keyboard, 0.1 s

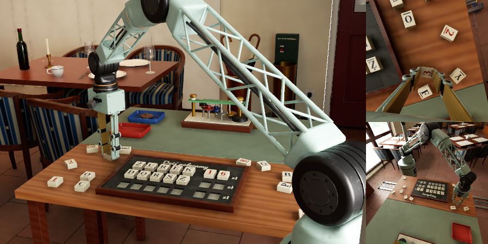R -291 658 1580, -1 100 0, -73 -1 68, 43. Base. Camera 690, -1 33 94, 100 2 0

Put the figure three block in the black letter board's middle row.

> r4 x9
